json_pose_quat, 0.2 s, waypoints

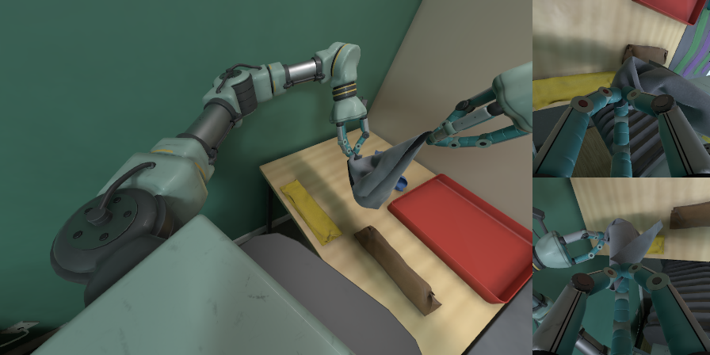R 499 -29 383, 17 41 -90, -86 -39 -34, 0, tips 0 -6 148, 7 2 149, -8 6 150. L 556 109 231, -20 -52 -83, 38 -82 43, 1, tips 0 8 148, 5 -4 147, -9 -5 149. Base. Camera 86 49 590, 49 41 -77, 64 -77 0
{"right": {"position": [0.499, -0.029, 0.383], "rotation": [0.226, -0.832, 0.506, 0.033], "gripper": 0.000, "thumb": [0.000, -0.006, 0.148], "index": [0.007, 0.002, 0.149], "middle": [-0.008, 0.006, 0.150]}, "left": {"position": [0.556, 0.109, 0.231], "rotation": [0.252, 0.942, 0.160, -0.150], "gripper": 0.001, "thumb": [0.000, 0.008, 0.148], "index": [0.005, -0.004, 0.147], "middle": [-0.009, -0.005, 0.149]}, "base": [0.000, 0.000, 0.000]}

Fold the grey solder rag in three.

{"right": {"position": [0.499, -0.029, 0.384], "gripper": 0.006, "thumb": [0.000, 0.007, 0.141], "index": [-0.011, -0.006, 0.137], "middle": [0.012, -0.007, 0.137]}, "left": {"gripper": 0.004, "thumb": [0.000, -0.006, 0.140], "index": [-0.010, 0.006, 0.137], "middle": [0.010, 0.007, 0.137]}}
